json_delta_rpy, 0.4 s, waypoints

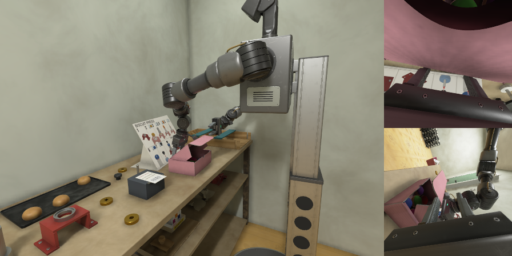R 392 -155 199, 6 99 -8, 0 8 100, 41. L 555 -21 64, 26 0 -96, -1 100 0, 79. Base. Camera -63 961 440, 46 -87 -18, -89 -46 -3

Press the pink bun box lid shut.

{"right": {"position": {"x": -6.0, "y": 37.8, "z": 32.7}, "rotation": {"roll": -16.6, "pitch": 14.9, "yaw": -16.7}, "grip": 0.43}, "left": {"position": {"x": -0.3, "y": 0.3, "z": 0.3}}}
